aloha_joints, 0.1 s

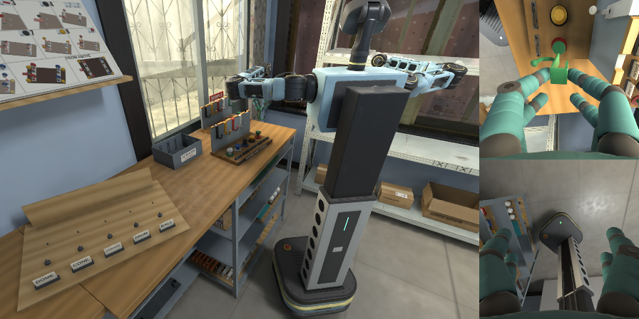R joints 122 84 -110 132 -80 96 1, 346 -299 272, 0 0 -100, -68 -73 0, 112, tips 19 -66 131, 19 66 131, -19 66 131, -19 -66 131. L joints 76 56 -71 99 -97 98 87, 490 272 216, 0 -1 -100, 70 71 0, 15, tips 19 16 130, 19 -16 133, -19 -23 131, -19 23 131. Torso joints 824. Base. Camera -847 567 676, 85 -11 -52, -12 -99 0
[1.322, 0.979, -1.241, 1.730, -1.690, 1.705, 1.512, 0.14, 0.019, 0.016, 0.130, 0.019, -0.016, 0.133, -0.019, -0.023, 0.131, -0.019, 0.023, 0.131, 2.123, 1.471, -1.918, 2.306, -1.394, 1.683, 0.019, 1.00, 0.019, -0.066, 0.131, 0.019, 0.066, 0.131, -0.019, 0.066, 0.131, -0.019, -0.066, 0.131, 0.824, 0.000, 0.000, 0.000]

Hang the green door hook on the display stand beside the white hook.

[1.323, 0.977, -1.242, 1.714, -1.691, 1.704, 1.497, 0.00, 0.019, 0.011, 0.129, 0.019, -0.008, 0.131, -0.019, -0.023, 0.131, -0.019, 0.023, 0.131, 2.122, 1.468, -1.919, 2.305, -1.395, 1.682, 0.020, 1.00, 0.019, -0.066, 0.131, 0.019, 0.066, 0.131, -0.019, 0.066, 0.131, -0.019, -0.066, 0.131, 0.824, 0.000, 0.000, 0.000]
